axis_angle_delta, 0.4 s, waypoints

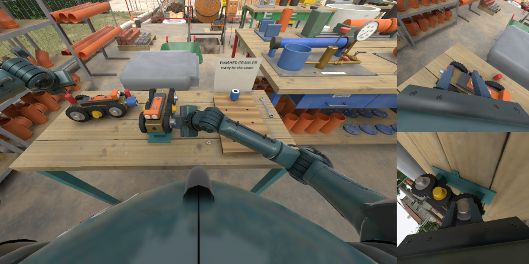R 491 97 902, 51 65 -57, -73 -1 -68, 26. L 601 545 1005, 71 41 -58, 50 -87 -1, 44. Base. Head 0 50. Camera 107 1 1296, 64 0 -77, 0 -100 0

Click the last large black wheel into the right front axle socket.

right position: 0.0 0.6 0.1; rotation: -0.23 -0.13 0.96 0.5; gripper: 0.0
left position: 0.0 -0.1 0.1; rotation: -0.91 -0.31 0.28 0.3
base: 0.0 0.0 0.0
